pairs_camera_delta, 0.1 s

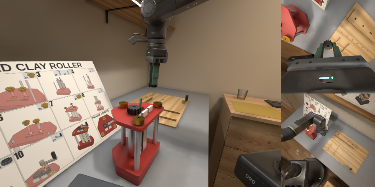R 50 -49 507, -5 96 29, -19 -29 94, 30. Base. Camera 291, 4 -96 -28

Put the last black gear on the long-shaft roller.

position x=-17 y=-2 z=-64 rotation rx=-0.4 ry=-7.2 rz=-2.3 grip=-10 | base forward=+0 left=+0 turn_left=+0.0
